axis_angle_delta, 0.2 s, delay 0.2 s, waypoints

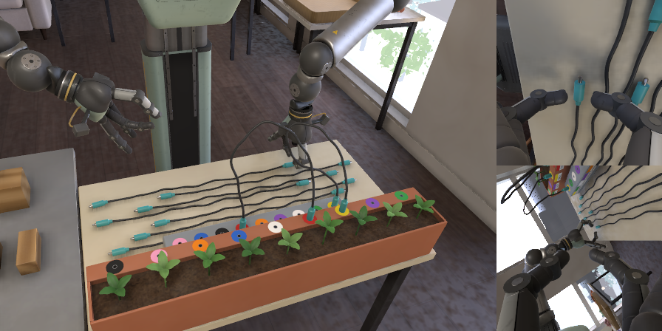R 450 -188 242, 26 86 -45, -39 -33 -86, 23, tips 0 -21 145, 23 102 129, 0 19 147, -23 103 129. L 429 190 23, -1 1 -100, 100 0 -1, 25, tips 0 22 129, 23 -103 129, 0 -20 131, -23 -99 132. Base. Camera 1162 -278 711, -70 32 -64, 36 93 7

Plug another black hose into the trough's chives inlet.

right position: 0.0 0.0 0.0; gripper: 2.3; thumb: 0.0 0.0 0.0; index: 0.0 -0.1 0.1; middle: 0.0 0.0 0.0; ring: 0.0 0.0 0.0
left position: -0.2 -0.1 -0.8; rotation: -0.35 -0.80 -0.49 0.3; gripper: 2.5; thumb: 0.0 0.0 0.0; index: 0.0 -0.1 0.0; middle: 0.0 0.0 0.0; ring: 0.0 -0.3 -0.3
base: 0.0 0.0 0.0
